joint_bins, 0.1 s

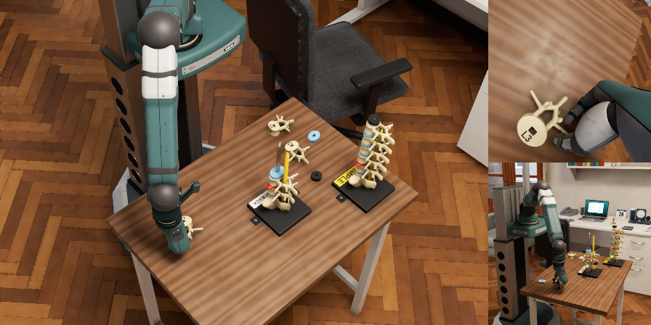R joints 41 56 88 35 -24, 438 -328 786, -58 18 -80, 76 -24 -60, 9, tips 15 30 125, 15 64 125, 7 43 74. Torso joints 649. Base. Camera 1212 -777 2183, -47 42 -78, 66 75 0

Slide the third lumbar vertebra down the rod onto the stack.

128 126 130 128 128 23 128 128 128 128 128 128 128 128 128 128 128 128 128
